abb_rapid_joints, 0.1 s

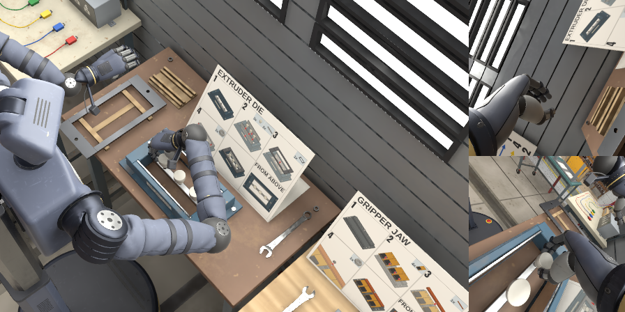R joints 53 22 -72 92 85 -69 -54, 421 41 924, 0 -1 -100, -39 92 -1, 31, tips 14 21 124, 24 65 125, 7 67 125, -10 43 56, -22 42 51. L joints 61 78 -102 128 -47 -56 91, 517 318 1053, 79 21 -57, -60 43 -67, 20, tips 15 -29 124, 21 -64 125, 4 -64 125, -12 -65 121, -28 -66 109. Torso joints 800. Base. Camera -118 -780 2677, 36 34 -87, 76 -65 6
T_ROB_R: MoveAbsJ [52.8,22.2,-72.3,91.9,85.2,-69.1,-54.1], vmax, fine, tool0;
T_ROB_R: g_MoveTo 30.7;
T_ROB_R: Set_thumb [13.6,20.6,124.0];
T_ROB_R: Set_index [24.4,65.4,125.2];
T_ROB_R: Set_middle [6.5,67.1,124.9];
T_ROB_R: Set_ring [-10.2,42.8,56.0];
T_ROB_R: Set_little [-21.9,41.5,51.0];
T_ROB_L: MoveAbsJ [61.2,78.0,-102.3,128.0,-47.5,-55.9,91.3], vmax, fine, tool0;
T_ROB_L: g_MoveTo 20.2;
T_ROB_L: Set_thumb [15.0,-29.1,124.3];
T_ROB_L: Set_index [20.8,-64.3,125.3];
T_ROB_L: Set_middle [3.8,-64.2,125.0];
T_ROB_L: Set_ring [-12.3,-64.9,121.3];
T_ROB_L: Set_little [-28.1,-66.4,109.4];
Set_torso [799.6];
Set_base [0.0,0.0,0.0];

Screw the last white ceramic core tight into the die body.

T_ROB_R: MoveAbsJ [48.6,27.2,-71.5,102.3,68.8,-59.7,-24.1], vmax, fine, tool0;
T_ROB_R: g_MoveTo 16.0;
T_ROB_R: Set_thumb [17.7,34.4,121.1];
T_ROB_R: Set_index [23.4,58.7,123.5];
T_ROB_R: Set_middle [6.3,59.7,122.4];
T_ROB_R: Set_ring [-10.6,42.2,55.8];
T_ROB_R: Set_little [-21.5,41.5,50.9];
T_ROB_L: MoveAbsJ [61.2,78.0,-102.3,128.1,-47.4,-56.1,91.2], vmax, fine, tool0;
T_ROB_L: g_MoveTo 19.8;
T_ROB_L: Set_thumb [15.1,-29.1,124.3];
T_ROB_L: Set_ring [-12.4,-64.5,121.4];
T_ROB_L: Set_little [-28.0,-66.5,109.4];
Set_base [-0.1,0.0,0.0];
